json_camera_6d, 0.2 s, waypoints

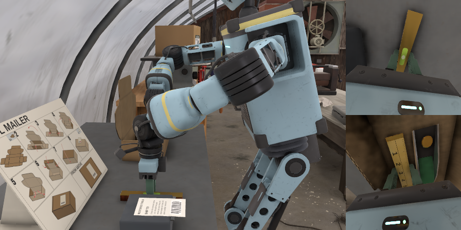R -70 130 1260, 1 97 24, -100 -1 7, 33. L -63 231 860, 1 97 24, 7 -24 97, 26. Base. Camera 446, 0 -97 -24
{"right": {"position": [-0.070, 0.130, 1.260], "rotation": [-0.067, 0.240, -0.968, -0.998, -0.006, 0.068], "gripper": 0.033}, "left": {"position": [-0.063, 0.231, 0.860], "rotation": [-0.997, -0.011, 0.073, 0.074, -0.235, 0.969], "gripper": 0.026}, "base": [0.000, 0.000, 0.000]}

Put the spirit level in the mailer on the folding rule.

{"right": {"position": [-0.070, 0.134, 1.261], "rotation": [-0.067, 0.239, -0.969, -0.998, -0.014, 0.066], "gripper": 0.043}, "left": {"position": [-0.063, 0.233, 0.861], "rotation": [-0.997, -0.012, 0.073, 0.074, -0.236, 0.969], "gripper": 0.000}, "base": [0.000, 0.000, 0.000]}
